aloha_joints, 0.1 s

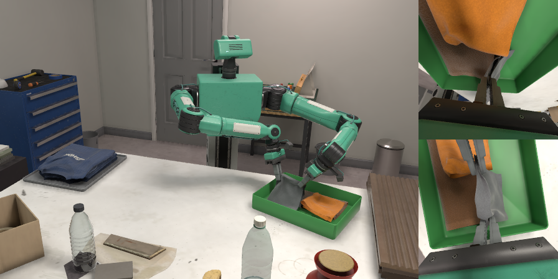R joints 91 -2 -101 99 -111 72 59, 486 180 911, 30 18 -94, 72 -69 10, 7. L joints 70 53 -74 90 -68 89 -100, 563 263 913, -32 -46 -83, 72 -68 10, 7. Torso joints 618. Base. Camera 2039 -301 1687, -93 10 -35, 10 100 2
[1.221, 0.920, -1.294, 1.576, -1.195, 1.556, -1.737, 0.07, 1.591, -0.030, -1.771, 1.733, -1.937, 1.261, 1.033, 0.06, 0.618, 0.000, 0.000, 0.000]

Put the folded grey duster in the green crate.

[1.202, 0.952, -1.292, 1.607, -1.204, 1.533, -1.751, 0.07, 1.584, -0.053, -1.783, 1.736, -1.968, 1.263, 1.067, 0.07, 0.618, 0.000, 0.000, 0.000]
